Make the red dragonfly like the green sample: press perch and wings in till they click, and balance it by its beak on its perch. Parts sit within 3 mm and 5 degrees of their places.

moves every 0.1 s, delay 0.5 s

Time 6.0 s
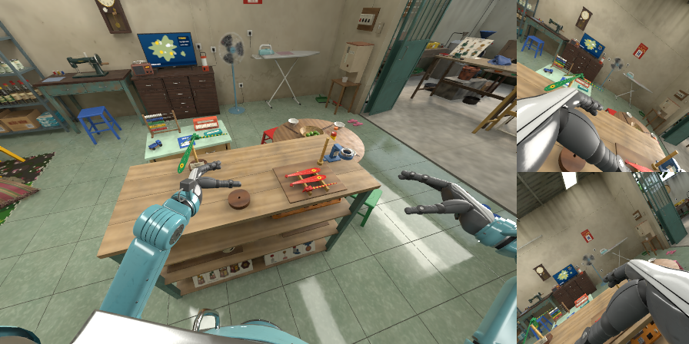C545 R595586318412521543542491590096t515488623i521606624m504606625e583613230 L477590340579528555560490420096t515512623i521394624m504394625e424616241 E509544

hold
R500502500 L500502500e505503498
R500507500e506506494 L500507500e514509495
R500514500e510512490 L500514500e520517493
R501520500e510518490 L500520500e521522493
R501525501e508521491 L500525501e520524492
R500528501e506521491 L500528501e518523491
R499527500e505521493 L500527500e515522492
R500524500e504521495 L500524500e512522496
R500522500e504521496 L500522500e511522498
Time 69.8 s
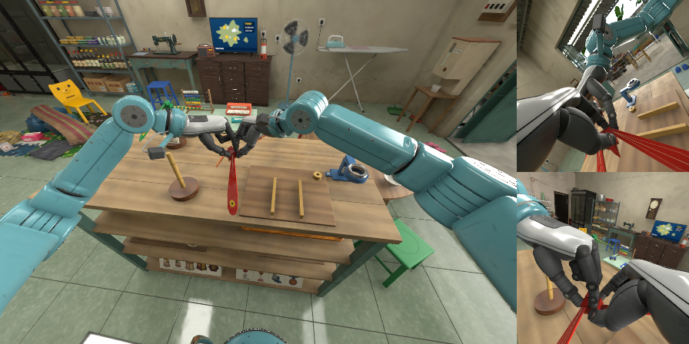C545 R486576350445583489464488592009t515529624i516561625m507545562e579553290 L482573345540590515417543465003t515466625i516441626m506455562e397576290 E509544

Lt500515500i500485499m500501508
Lt500513500i500487500m500500505
Lm500500506
Lm500500504
Lm500500504
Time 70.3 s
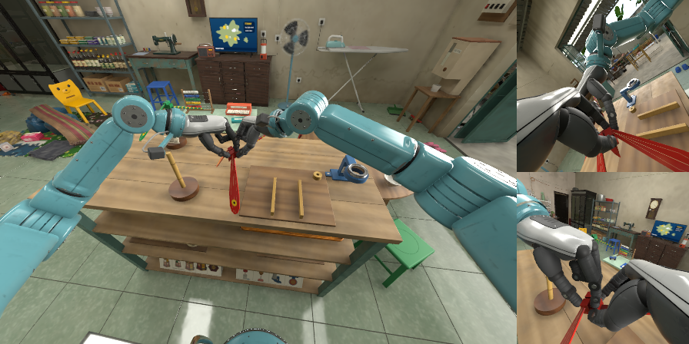C545 R486576350445583489464488592009t515529624i516561625m507545562e579553290 L482573345540590515417543465011t515471624i515435626m506455564e397576290 E509544

hold
hold
hold
L499498500
L498495500
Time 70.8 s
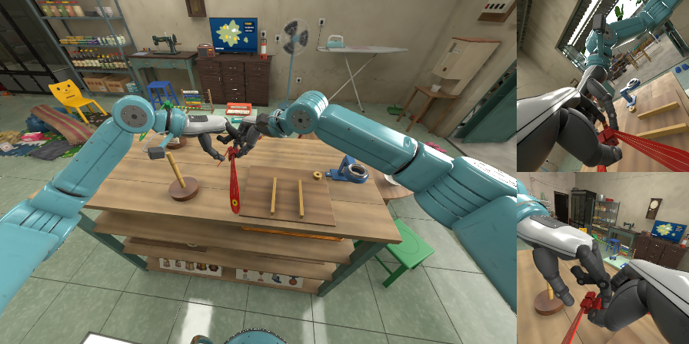C545 R486576350445583489464488592009t515529624i516561625m507545562e579553290 L482573345540590515417543465033t515486624i515420626m506456573e397576290 E509544

L496491499
L494487498
R500498500499500502500 L491483497501500499500
R498494501496501506500 L486479499502502495500
R496490502494502509500 L481475501504503491500
R493487502492502512500 L476470502505504487500
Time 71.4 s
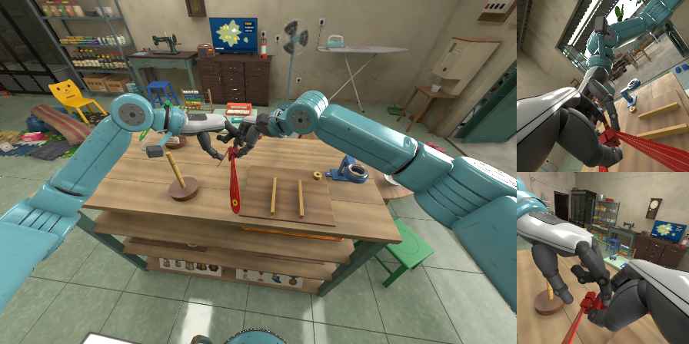C545 R486576350445583489464488592009t515529624i516561625m507545562e579553290 L481571345540590515417543464033t515486624i515420626m506456574e397576290 E509544

R492485501491502514500 L474468502505504485500
R492484501490502515500 L474471503504505484500
R492484502490502516500 L477475505502505483500
R492483502490502516500 L480481507500505483500
R492482502490503516500 L483486508499505483500
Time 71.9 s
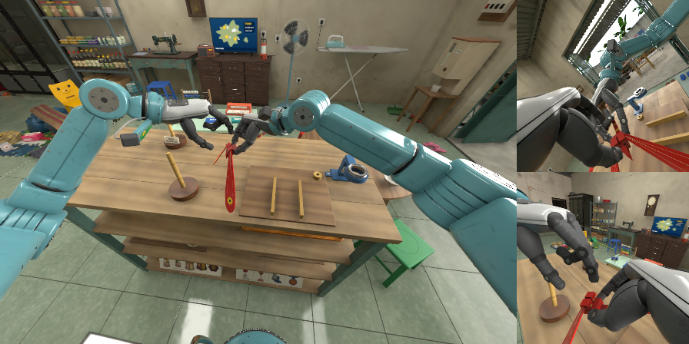C545 R484572350436575484467491594009t515529624i516561625m507545562e578555289 L473559345551584518421554470033t515486624i515420626m506456574e393574287 E509544

R491480502490503515500 L485490508499504483500
R491481502490503514500 L487493507499504485500
R492481502491503513500 L489494507498503486500
R492482502492503511500e495498501 L491494507498503487500
R493483502493503509500 L492495506499503489500
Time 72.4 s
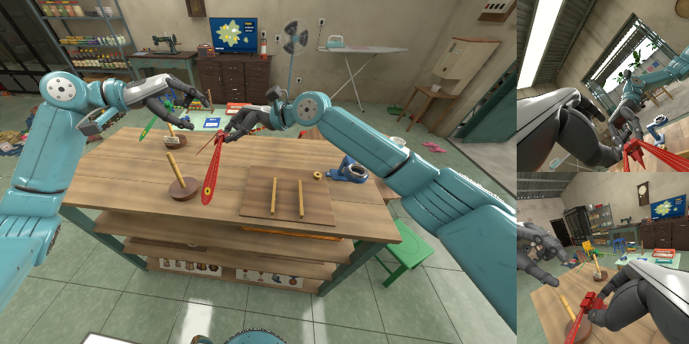C545 R479562351417550476472500596009t515529624i516561625m507545562e575560289 L463546348575564514439576478033t515486624i515420626m506456574e394578285 E509544

R494485502494502508500 L493496505499502491500
R495488502495502507500 L495497504499502492500
R496490501495502506500 L496498503499502494500
R497492501496501505500 L497498502499501495500
R498495500498501503500 L497498501500501497500
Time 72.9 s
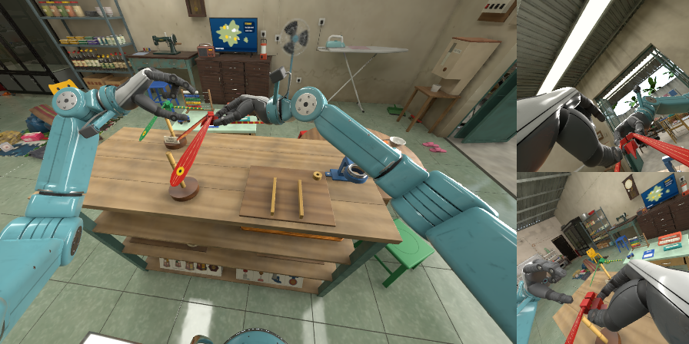C545 R475551352407527474476509597009t515529624i516561625m507545562e572560290 L457542351590544508459589479033t515486624i515420626m506456574e400583287 E509544

R499498500 L498499501
hold
L501500500
hold
hold
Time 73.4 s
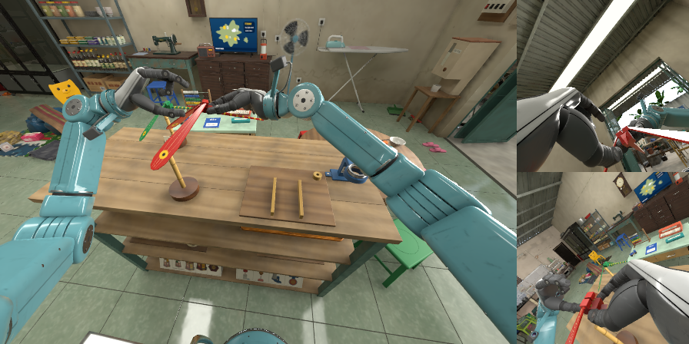C545 R472546352404516475477514596009t515529624i516561625m507545562e570561290 L455540353594534505468592478033t515486624i515420626m506456574e403584288 E509544

L511505499501499494500t500498500i500502500
L521510499502499490500t500496500i500504500e516521493
L523511500501499492500t501486498i501514498m500500498
L519506501t500498500i500503500m500501500
L515503501i500498500
L510502500m500500501
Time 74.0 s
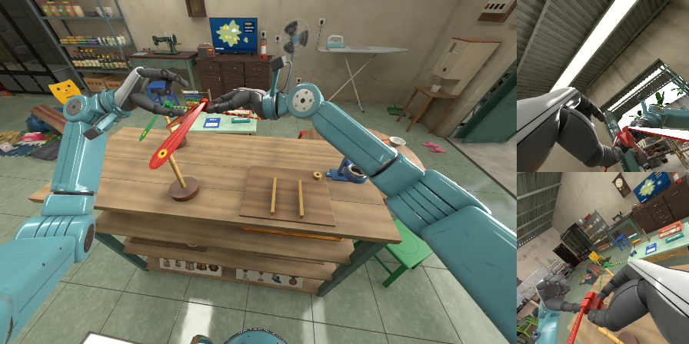C545 R472546352404516476478514596009t515529624i516561625m507545562e571560290 L457541353595531505471593479033t515486624i515420626m506456574e404586288 E509544

L505502500
hold
hold
hold
Lt500495500i500505500
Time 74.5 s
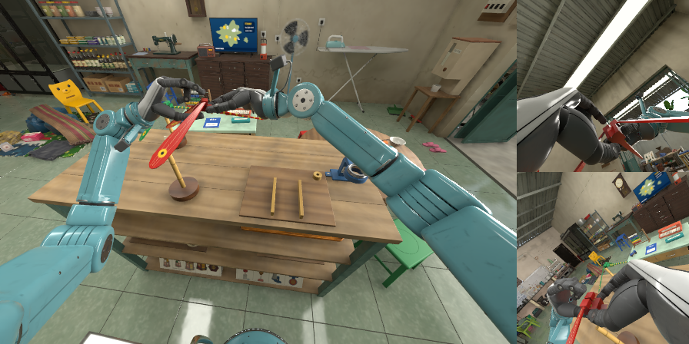C545 R472546352404516476478514596009t515529624i516561625m507545562e571560290 L466544353597524506477595480026t515482624i515424625m506457574e410591287 E509544

hold
Lt500495500i500505500
Lt500496500i500505500
Lt500496500i500505500
Li500505500
Lt500496500i500505500
Lt500496500i500505500
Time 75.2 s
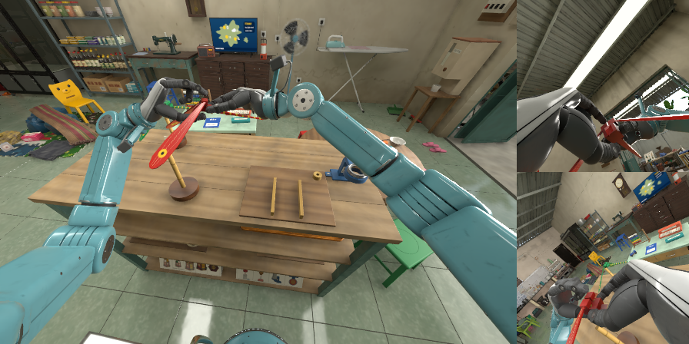C545 R472546352404516476478514596009t515529624i516561625m507545562e571560290 L466544353597524506477595480022t515479624i515428625m506456574e410591286 E509544

Lt500496500i500505500
Lt500496500i500500499
Lt500497499i500505498
Lt501487496i502516495m500500498
Lt503476491i505527490m500500497
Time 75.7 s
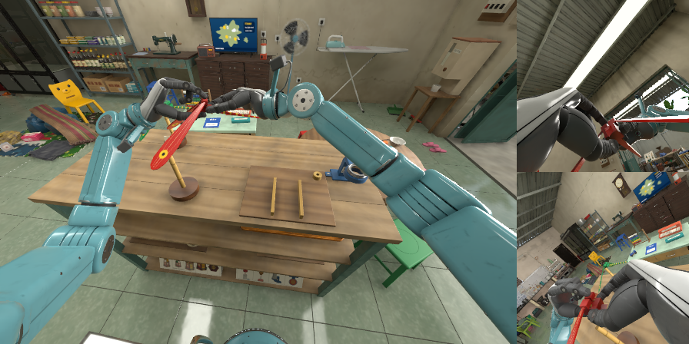C545 R472546352404516476478514596009t515529624i516561625m507545562e571560290 L466544353597524506477595480013t515474624i515434626m507456574e410591286 E509544

Rt500512497 Lt503468486i506532485m500500497
Lt503468487m500500497
Li504531485m500500497
Lm500500497
Lt505469486m500500497
